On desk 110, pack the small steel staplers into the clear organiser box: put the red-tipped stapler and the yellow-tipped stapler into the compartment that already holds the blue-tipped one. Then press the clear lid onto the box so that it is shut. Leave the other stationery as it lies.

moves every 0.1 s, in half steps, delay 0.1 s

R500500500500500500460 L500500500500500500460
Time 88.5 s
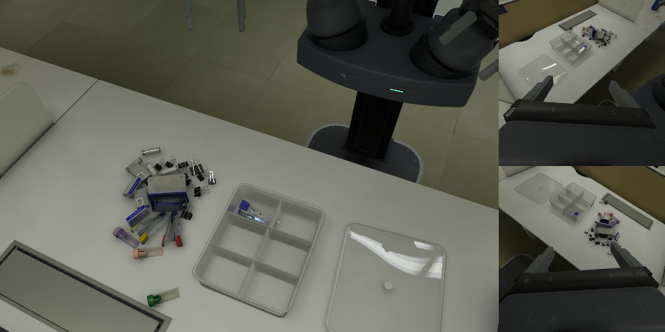C553 R476649462505563422405478476110e527556521 L596635414425559472468505595110e682577493

R494510480502502498460 L478508490494510500460
R482524448508506496460 L442518476482526500460
R473534422510508496500 L418528467476536500460
R469536420510508496500 L416530467476534500460e463452354
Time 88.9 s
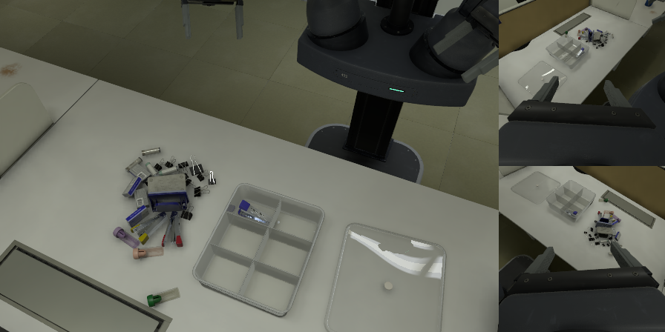C553 R473653454504566425404481478099e520558520 L586638410421557478482514597074e682572474

R471534426510508496460 L422528471476532500462e425446379
R471534428510508496460 L424528473476532498500e385440399
R473534426510508496500 L424528471474534498500
R471536420510508494500 L418528467472536500500e315448434
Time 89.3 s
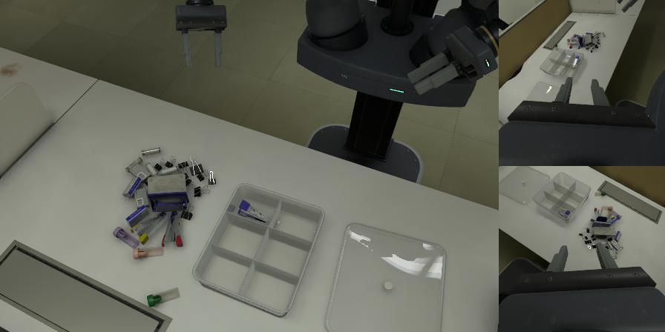C553 R468659440503571429403485482049e509561517 L572643405418555487503527596036e669563456

R469540414512510494500 L410528463470538502500
R467542408512510494500 L406534461470542500500
R467542406512510494500 L404536463468544500500
R467542406512510494500 L406536465468544500500
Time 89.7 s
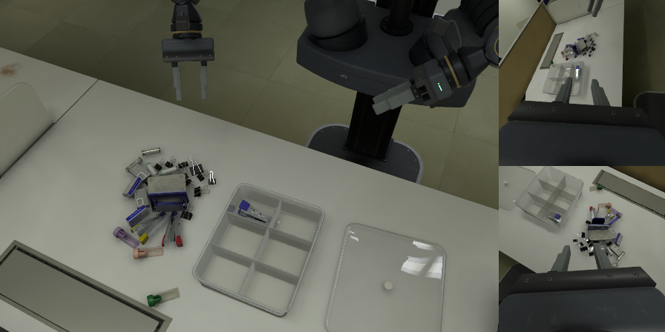C553 R461668422502576435401491487045e495567507 L553650397416554499529546584036e632557442

R469542408512512496500 L408534465470542502500
R469542406514512494500 L406536465470544500500
R469542408514510494500 L408536465470542500500
R469546408512510494500 L406536463468544500500e408562455
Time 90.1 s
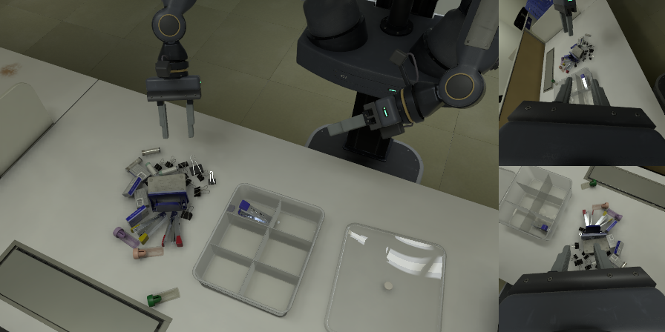C553 R454677402501582443400497494045e487575487 L533658390418555514551562560036e608565429

R475554416510508496500 L408536461468542500500e412570457
R483560426506506498500 L408536461470542500500e418576461
R491568436504504500500 L408536461470542500500
R496568448 L410536463470542500500
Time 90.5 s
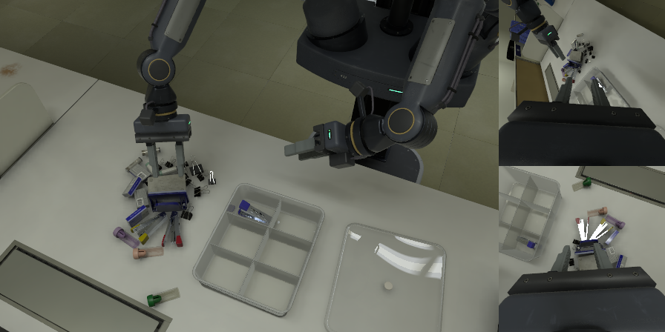C553 R449689385501586448400500498045e486588467 L514666381424559526565571527036e590579421

R500564458 L412534463470540500500
R502548472 L430528469476532500500
R504524486 L464514482486516500500
L492500494494504502500
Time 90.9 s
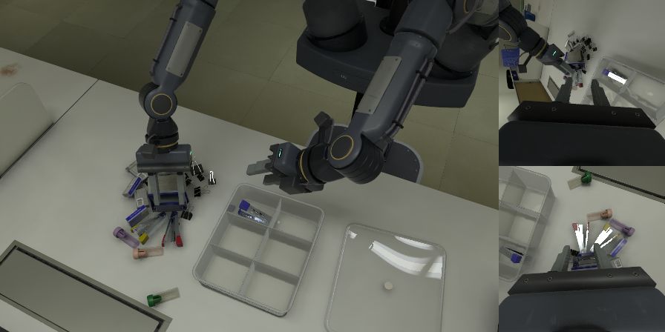C553 R449702377501586449400500499045e484600457 L497673375432565534568573496036e577597414

hold
hold
hold
L504498500
L506496502
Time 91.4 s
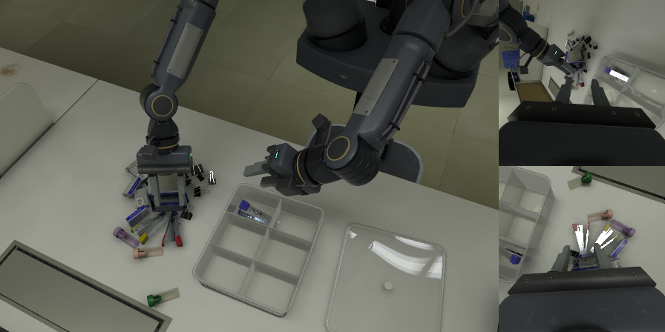C553 R449702377500586449400500499045e484600456 L497673374432565533568573495036e577599413

R502496504
hold
hold
hold
R502520486
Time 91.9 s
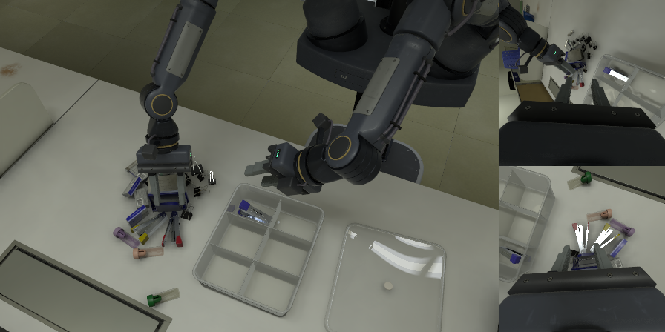C553 R449701377500586449400500499045e484600457 L497672374432565533568574495036e577598413

R502542474
R504554468
R502546470 L502498500
R502540474
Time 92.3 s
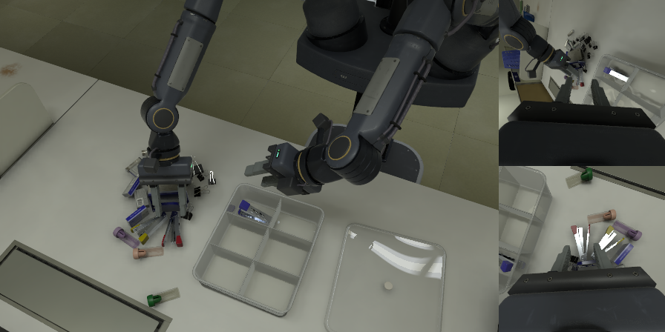C553 R449708373501586449400500499045e483607452 L497672374432565533568574495036e577598413

R502536478
R502528484
R502518490
hold
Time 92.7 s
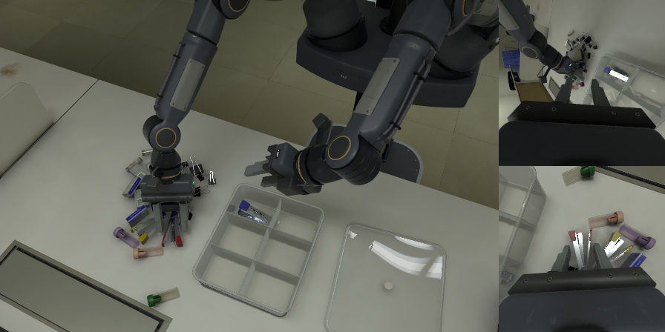C553 R449717368500586449400500499045e483617448 L497672374432565533568574495036e577598413

R502500498
hold
R504498500500500500497
hold
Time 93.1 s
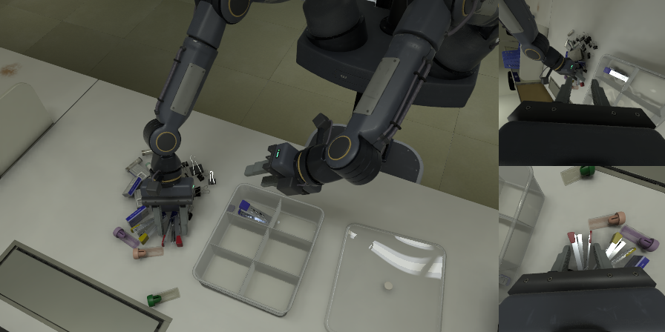C553 R449718367500586449400500499045e484617448 L497672374432565533568574495036e577598413

hold
hold
R502496502500500500497
hold
R502498502500500500497
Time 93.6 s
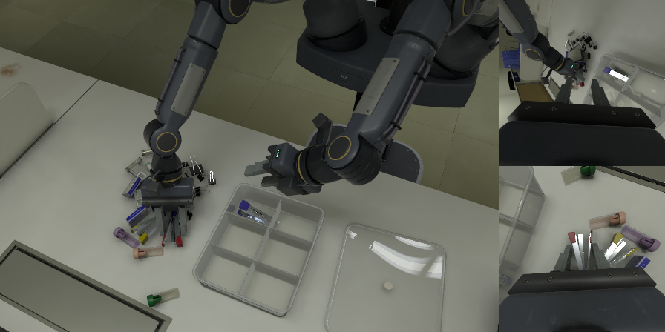C553 R449718367500586449400500499038e484617448 L497672374432565533568574495036e577599413

hold
R502498502500500500497
hold
R502498500500500500497
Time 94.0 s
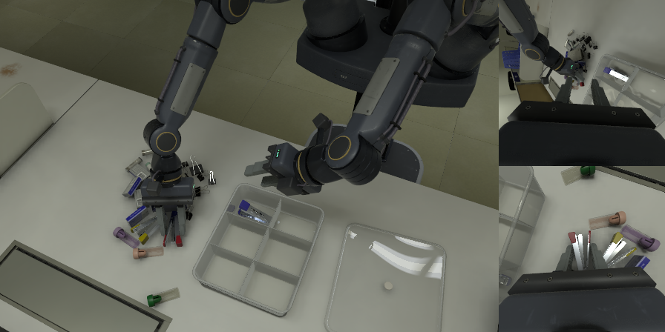C553 R449718367501586449400500499033e484617448 L497672374432565533568574495036e577599413

hold
R502498502500500500497
hold
R502498502498500500497
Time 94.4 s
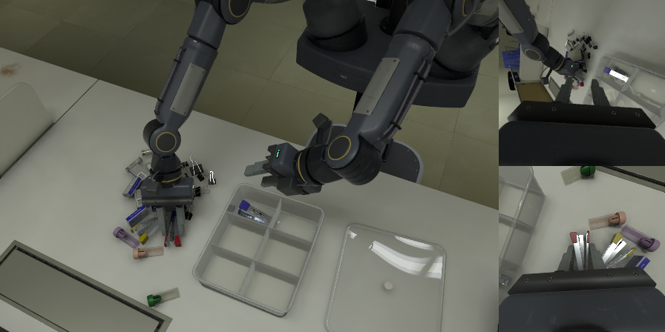C553 R449718367501586449400500499028e484617448 L497672374432565533568574495036e577599413

hold
R502496500500500500497
hold
R502498500500500500497
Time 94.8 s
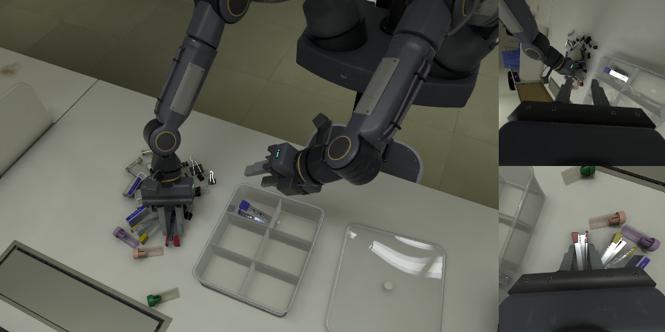C553 R449718367501586449400500499024e483617448 L497672374432565533568574495036e577599413

R504498502
hold
hold
hold
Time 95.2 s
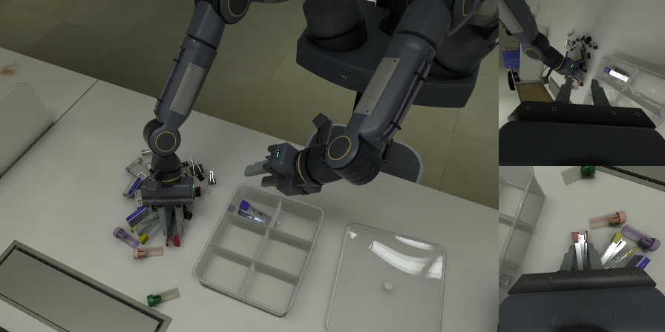C553 R449718367501586449400500499023e483617448 L497672374432565533568574495036e577599413

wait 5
R502480496
R502460492
R502442490
R504438494
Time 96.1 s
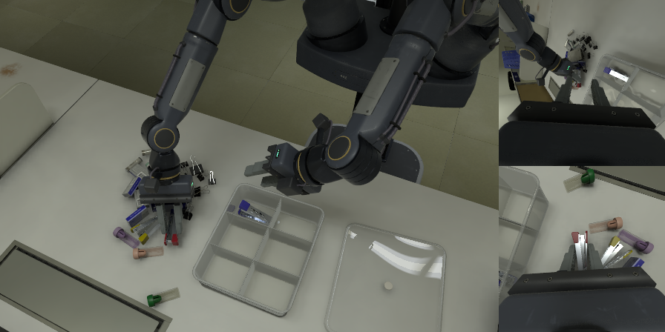C553 R449713366501586448400500499023e484615448 L497672374432565533568574495036e577599413

R510428496500498496500
R522422502498498488500
R550430518496496474500
R578448535496494460500
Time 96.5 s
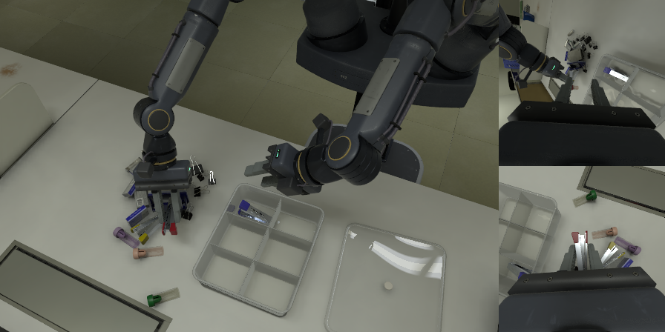C553 R451698366506585448400506498023e486607450 L497672374432565533568574495036e577599413

R594458545494492450500
R594462547494490448500
R596464549494490446500
R594464549494492446500
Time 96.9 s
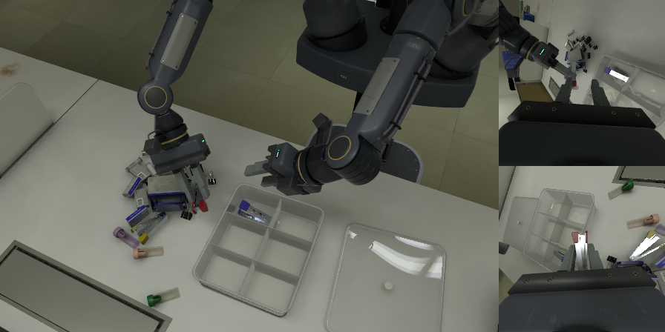C553 R470690374537575446408539491023e482599459 L497672374432565533568574495036e577599413

R586466545494492452500
R574468539494492458500
R544480524496496474500e480510520
R518492510
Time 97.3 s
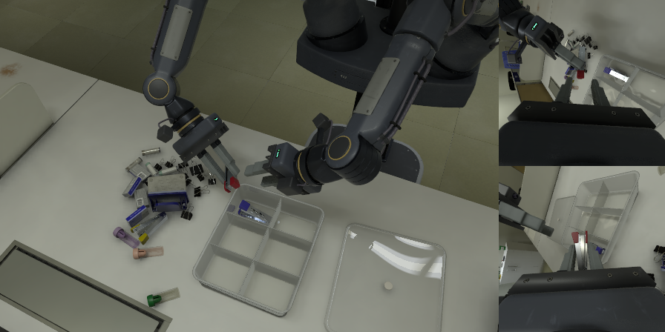C553 R486683383561557445426566485023e476598469 L497672374432565533568574495036e577599413

hold
R504500502
hold
R502498502 L500500502
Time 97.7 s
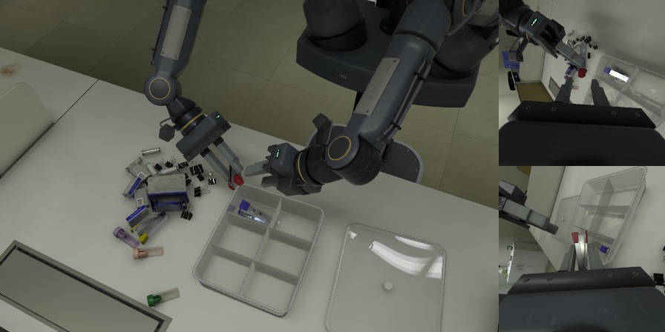C553 R487684383562556445427566485023e476598469 L497672374432565533568574495036e577599413

L486514510504502500500
L472528516506504500500
L466534520504504500500
L468530518
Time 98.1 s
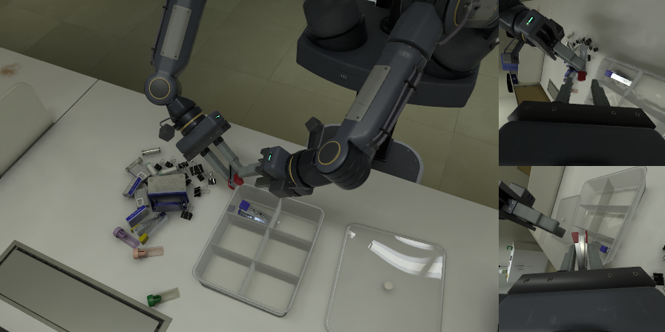C553 R487684383562556445427566485023e476598469 L493676376433564536568573496036e575602412

L476522516
L484516510
L494506506
hold
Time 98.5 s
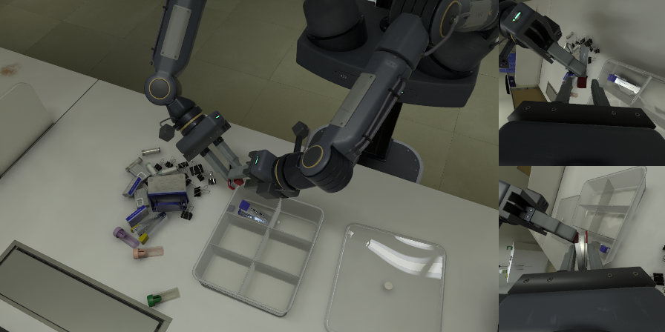C553 R487684383562556445427566485023e476598469 L488681379433564537568573496036e572608412

hold
L502498502500500500494
hold
hold
L504498500
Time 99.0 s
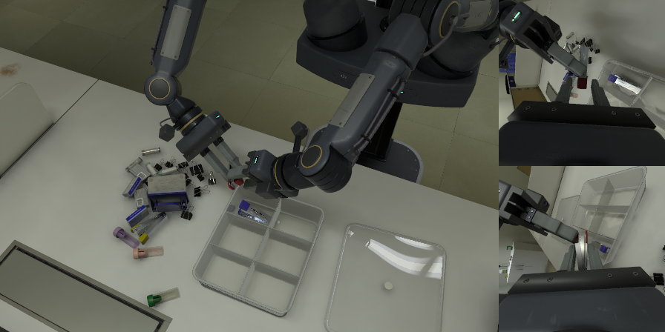C553 R487684383562556445427566485023e476598469 L488681379433564537568573496036e572608412

hold
L504498500500500500494
hold
L502498502500500502494
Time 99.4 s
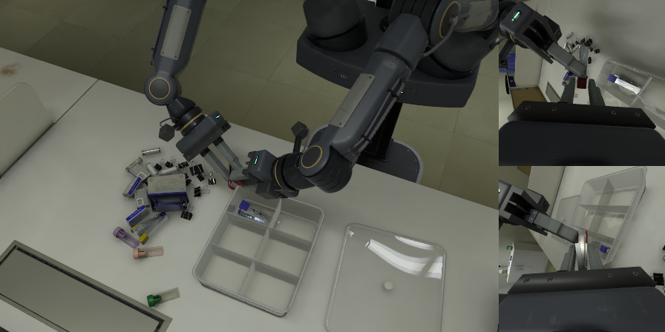C553 R487684383562556445427566485023e476598469 L488681379433564537568573496024e572608412

hold
L504498502500500500494
L504498500
hold
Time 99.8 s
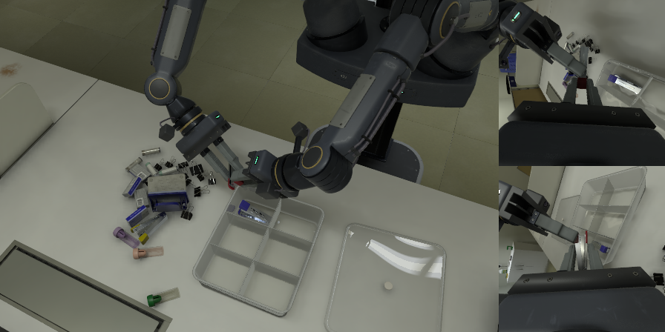C553 R487683383562556445427566485023e476598469 L488681379432564537567574496017e572608412

hold
L502498500500500500494
hold
hold
R502498502500500500527 L504498502
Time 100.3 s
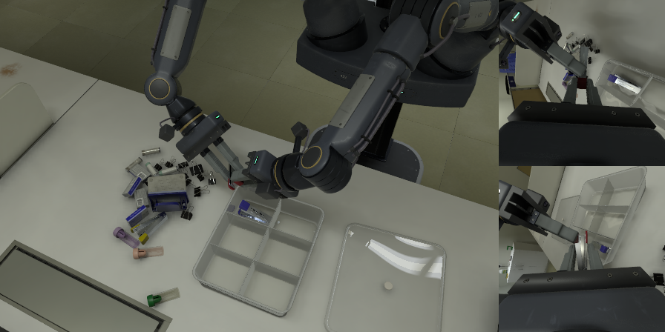C553 R487684383562556445427566485023e476598469 L488681379433564537568573496017e572608412

hold
hold
hold
hold
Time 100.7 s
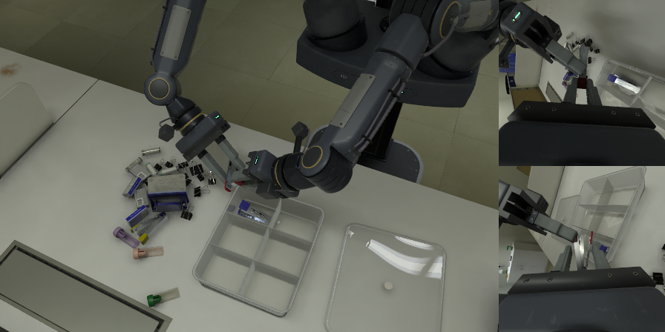C553 R486684384562556445427566485046e476598469 L488681379433564537568573496017e572608412

hold
R500496504
R486484516
R468470528500500502497
R450472528504510508500
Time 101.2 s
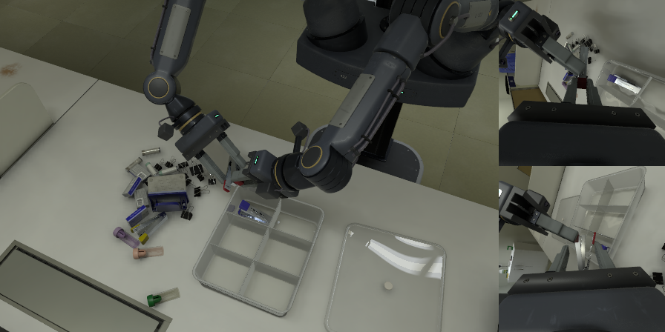C553 R486683384562556445427566485050e476598470 L488681379433564537568573496017e572608412

R444484516510522514500 L504498500502498500500
R446504500516532520500 L510504500506484490500e490494516
R448518486518538524500 L516510500512470478500
R450526480520542528500 L518512502514462470500
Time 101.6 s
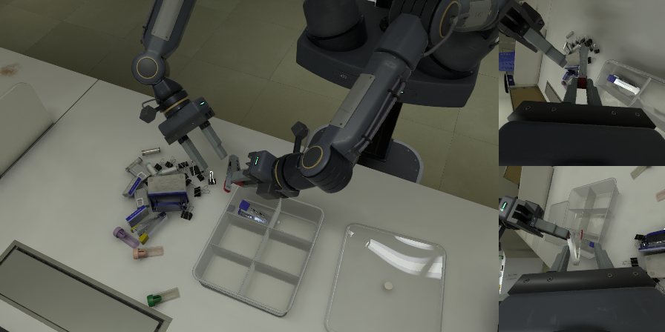C553 R474680388549564442420560499047e478592474 L489682379433565535570572500017e571607413

R450526480520542528500 L520512500514460470500
R452526480520542528500 L520514502516458470500
R450524482520542528500 L522512502516460470500
R450524482520542528500 L520512502514460470500
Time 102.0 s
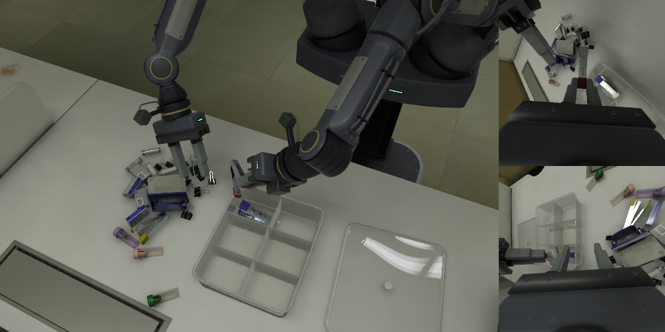C553 R462686383515581443415540535047e488587465 L492685379441577524580552532017e567602422

R452524484520542528500 L522512502514460470500
R452524484520542528500 L522514502516460470500
R452524486520540526500e599536397 L524514502516460470500
R454524486518536524500e601558397 L520512504514462472500
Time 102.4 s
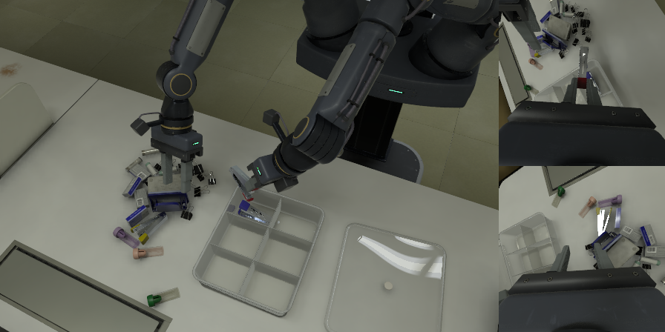C553 R453691380487587453423520560047e499588453 L496688379451585517577533555017e565602427

R458526488516534524500e605584397 L518508504512464474500
R464532484512526520500e585598411 L520510506514464474500
R472540480506514512500e544590442 L522512504514462472500
R482536488e508564470 L522512506514462472500
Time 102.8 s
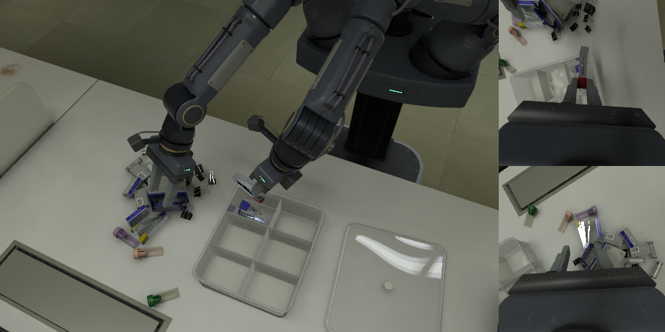C553 R443696377464588469437502578047e519602434 L500690379465592515564512576017e561605431

L522510508514462472500
R500502502500500500500 L518506506512470478500
R504498502
hold
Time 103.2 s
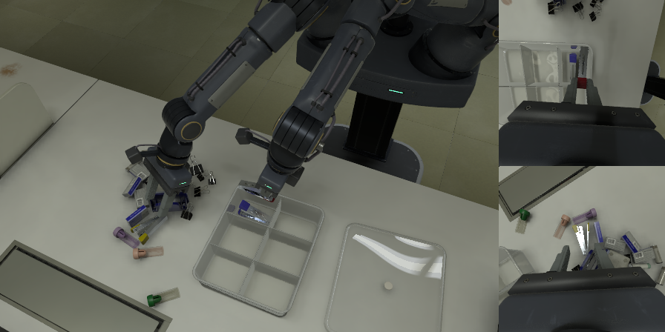C553 R441701375462587470439500579047e520609430 L503693380479596516543494590017e558610432

hold
R500502500 L504502502
R492520494 L504520500
R484540488e488558484 L504540498
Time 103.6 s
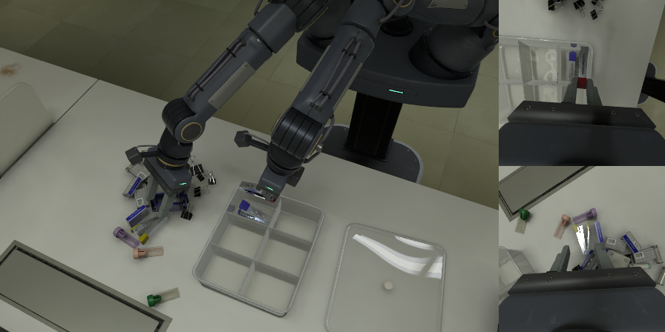C553 R441702375462587470439500579047e520610430 L504693380479596517542493591017e558610432

R478550484500502500500e490576480 L502550498
R480548482e492578484 L502548498e490538490
R482542486e490574488 L500540498
R484536490e494570492 L502536500
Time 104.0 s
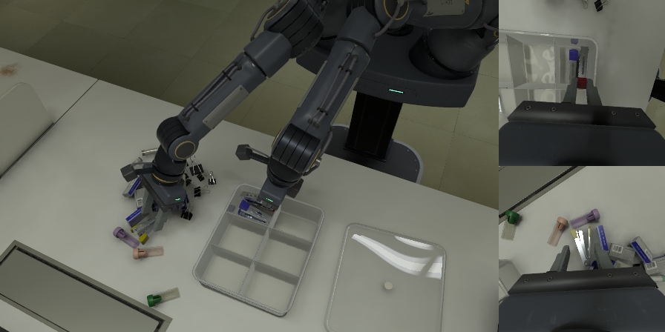C553 R436712372462588471440500580047e518622427 L504703380480596517542493591017e557616430

R488526490e496562494 L502528502
R494518494500498500497e496544498 L504526502
R500508496500492500500e494518502 L502514500
R502500500500486502500e490500502
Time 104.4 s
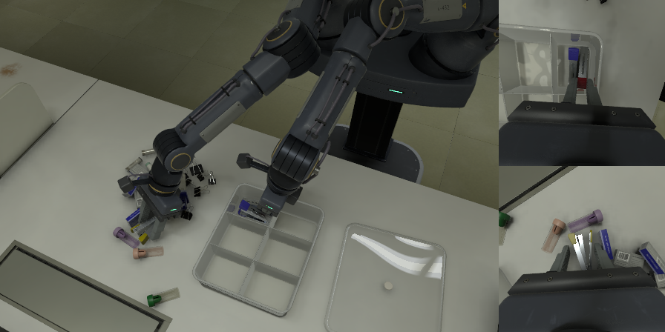C553 R434717370462588471439500579047e517634426 L504710380480596517542493591017e556620430

R502496500498482502500
R502496500498482500500
R502496500500488500497
hold
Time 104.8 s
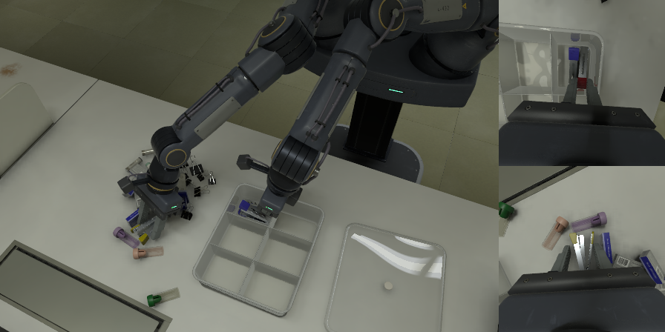C553 R434718370466587466430500571041e515632426 L504710380479596517542493591017e556621429

R502496500500498500497
L502498502500500500510
R502498502500500500497 L502498502500500500504
hold
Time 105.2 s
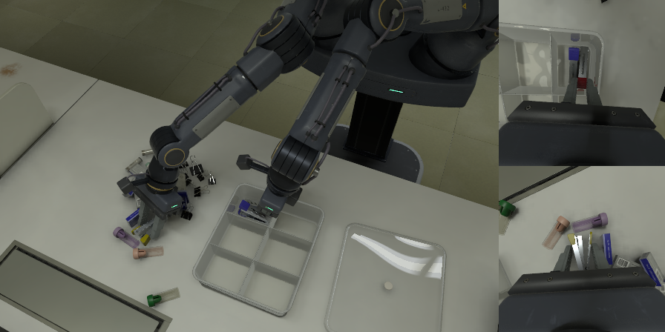C553 R434717369466588466429500570035e514632427 L504710380480596517542493591017e556621429

R502498502500500500497
hold
R502498502500500500497
hold
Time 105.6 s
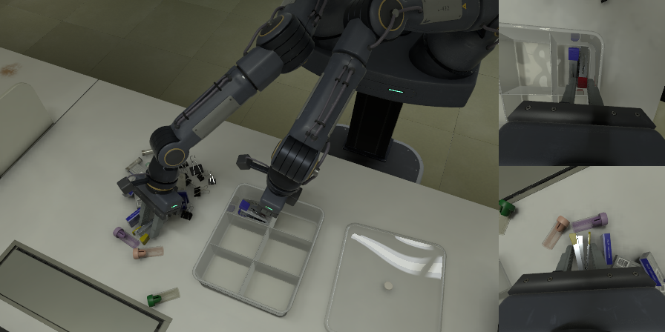C553 R434718369466588466429500570030e514632427 L504710380480596517542493591021e556621429

R502498502500500502497
hold
R504498502500500500497
hold
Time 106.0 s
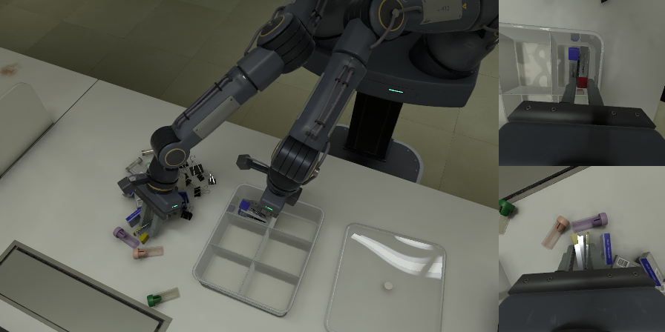C553 R434718369466587466429499570026e514632427 L504710380480596517542493591021e556621429

R502496500500500500497
hold
R502498502500500500497
R502498502
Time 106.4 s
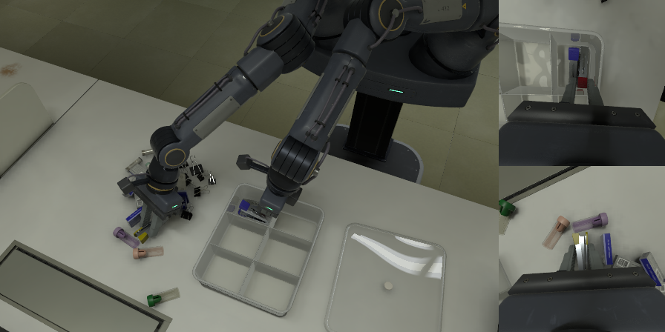C553 R434717369466588466429500570022e514632427 L504710380480596517542493591021e556621429

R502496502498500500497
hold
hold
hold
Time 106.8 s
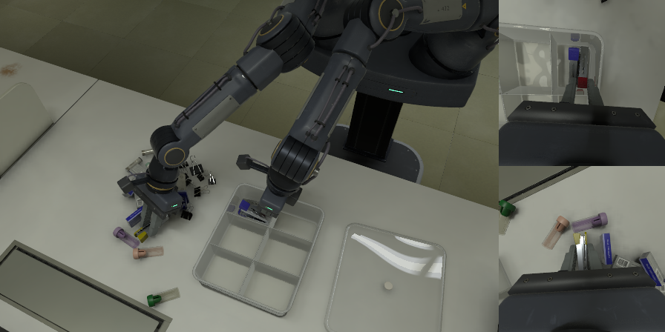C553 R434717369466587465429500570021e514631427 L504710380480596517542493591021e556621429

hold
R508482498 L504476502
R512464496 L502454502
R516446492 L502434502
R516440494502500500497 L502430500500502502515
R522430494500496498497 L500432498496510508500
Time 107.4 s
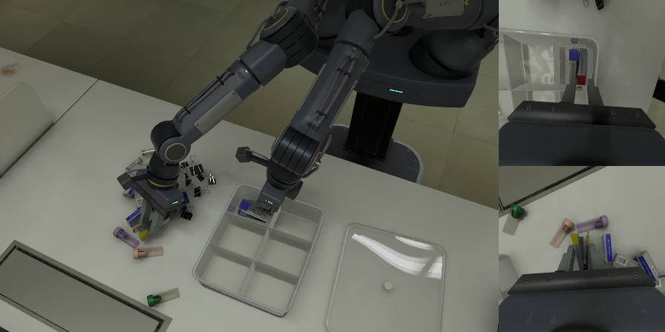C553 R436710368466587465429500570032e517625426 L504700380479596517542493591021e557614431

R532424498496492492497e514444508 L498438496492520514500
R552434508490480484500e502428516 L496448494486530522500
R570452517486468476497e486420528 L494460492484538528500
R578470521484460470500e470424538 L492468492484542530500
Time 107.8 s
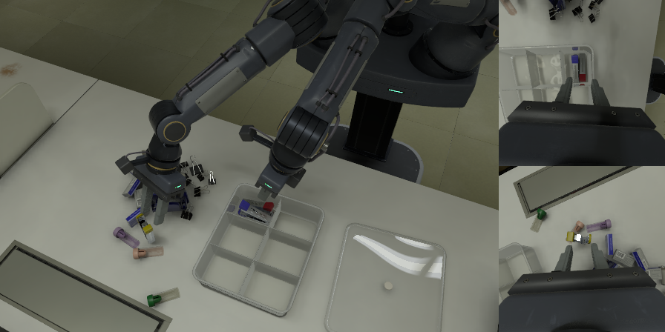C553 R442698368474588461424506565036e519615428 L503690379473595515553502585036e560607432

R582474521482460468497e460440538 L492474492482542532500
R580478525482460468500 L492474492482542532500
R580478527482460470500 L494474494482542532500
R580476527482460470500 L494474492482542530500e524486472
